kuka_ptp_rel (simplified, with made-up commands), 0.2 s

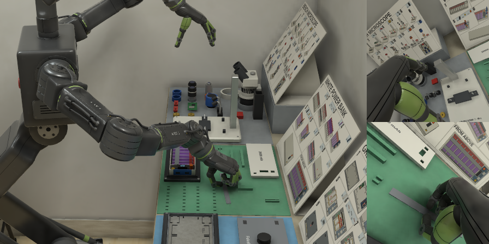R joints 75 63 -97 107 38 -54 72, 516 -304 778, 4 -1 -100, 99 -12 4, 2, tips 18 34 106, 19 58 108, 6 43 70, -10 40 62, -21 39 56. L joints 113 28 -80 100 78 -95 70, 490 67 1117, 0 0 -100, -100 0 0, 96, tips 15 12 123, 21 -106 124, 4 -106 125, -13 -107 122, -28 -104 102. Torso joints 350. Base. Camera 112 -1842 1743, 16 89 -43, 98 -17 1

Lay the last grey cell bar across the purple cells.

R: PTP_REL {A1 0.17, A2 0.03, A3 0.07, A4 0.07, A5 0.24, A6 -0.14, A7 -0.17}
R: GRIP(0.0)
R: SET_middle({middle_x 0.0, middle_y 0.0, middle_z -1.8})
R: SET_ring({ring_x 0.0, ring_y -0.1, ring_z -1.3})
R: SET_little({little_x -0.4, little_y 0.1, little_z -1.6})
